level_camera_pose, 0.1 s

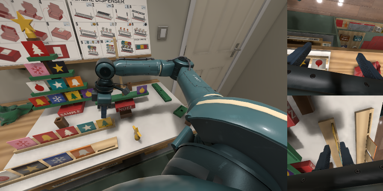R -182 323 306, -24 97 -9, 32 -1 -95, 24. L -442 295 -79, -17 97 19, -96 -12 -25, 110. Base. Head -44 36. Camera 440, 0 59 81, 100 0 0
R454581326476597491532499405024 L389574230483597519404488475110 B500500500 E500500

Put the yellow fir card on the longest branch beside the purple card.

R452582325
